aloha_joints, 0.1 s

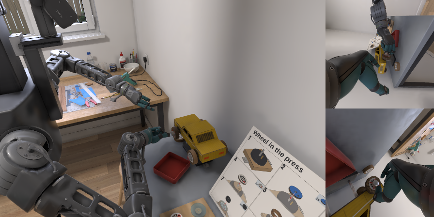R joints 48 36 -80 124 -12 -55 -43, 516 11 89, 100 -2 1, 2 87 -50, 17, tips 17 25 106, 17 69 108, 6 44 74, -10 40 66. L joints 112 83 -129 132 -94 6 122, 487 191 136, 77 -17 -62, 2 97 -25, 49, tips 15 -3 125, 15 -90 126, 6 -44 74, -10 -40 66. Torso joints 373. Camera 247 -713 692, 28 81 -52, 93 -35 -5
[1.961, 1.448, -2.249, 2.309, -1.645, 0.103, 2.130, 0.51, 0.015, -0.003, 0.125, 0.015, -0.090, 0.126, 0.006, -0.044, 0.074, -0.010, -0.040, 0.066, 0.846, 0.631, -1.404, 2.158, -0.202, -0.957, -0.759, 0.18, 0.017, 0.025, 0.106, 0.017, 0.069, 0.108, 0.006, 0.044, 0.074, -0.010, 0.040, 0.066, 0.373]

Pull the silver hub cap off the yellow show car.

[1.961, 1.449, -2.250, 2.309, -1.645, 0.103, 2.130, 0.50, 0.015, -0.003, 0.125, 0.015, -0.090, 0.126, 0.006, -0.044, 0.074, -0.010, -0.040, 0.066, 0.862, 0.633, -1.396, 2.111, -0.178, -0.900, -0.764, 0.17, 0.017, 0.025, 0.107, 0.017, 0.069, 0.107, 0.006, 0.044, 0.074, -0.009, 0.040, 0.066, 0.373]
